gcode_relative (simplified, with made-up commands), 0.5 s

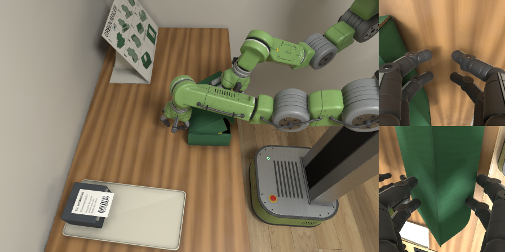R 512 4 157, 30 2 -95, -95 -4 -30, 82, tips 18 -41 147, 18 57 150, -18 45 147, -18 -42 146. L 685 52 66, 18 -21 -96, 97 -10 21, 26, tips 19 21 146, 18 -21 146, -18 -20 147, -18 21 146. Base. Camera 591 596 867, 4 -55 -83, -100 -7 0

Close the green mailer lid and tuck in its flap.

T1 G91 G1 X12.5 Y0.7 Z-19.0 A-0.1 B3.3 C0.0 S74.7
T1 M100 (index) 0.0 -6.6 -1.1
T2 G91 G1 X0.0 Y0.0 Z0.0 A0.0 B0.0 C0.0 S25.5
T2 M100 (middle) 0.0 -0.8 -1.1
